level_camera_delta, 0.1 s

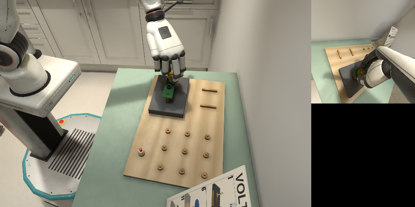R 31 558 615, 0 100 -1, 40 -1 -92, 27, tips 21 43 177, 34 90 178, 9 92 178, -14 57 93, -30 56 84. Camera 670, -4 77 64, 100 5 0

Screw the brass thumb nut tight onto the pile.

R497501500500474499483t500504500i500498500m500501500r500500501l500500500
